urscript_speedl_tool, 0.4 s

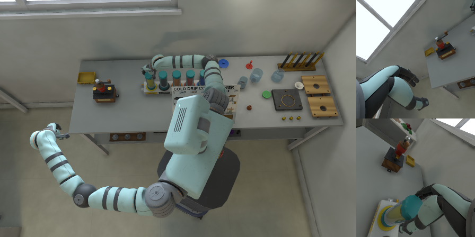R -199 1242 843, 4 100 -1, -86 4 51, 66, tips 13 0 105, 18 79 106, 3 79 106. L -593 1060 381, 0 100 0, 47 0 -88, 40, tips 13 -13 105, 18 -66 105, 4 -65 105. Base. Camera 1419, -1 92 40, 100 1 0

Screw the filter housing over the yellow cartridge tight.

speedl(in_tool([-0.005, 0.000, -0.001, -0.02, -0.05, -1.88]), a=5) # right
rq_move(45) # right
set_thumb([0.000, 0.000, 0.000]) # right
set_index([0.000, 0.000, 0.000]) # right
set_middle([0.000, 0.000, 0.000]) # right
speedl(in_tool([0.000, -0.001, 0.000, 0.00, 0.00, 0.00]), a=5) # left
rq_move(128) # left
set_thumb([0.000, 0.000, 0.000]) # left
set_index([0.000, 0.000, 0.000]) # left
set_middle([0.000, 0.000, 0.000]) # left
set_base([0.000, 0.000, 0.000])
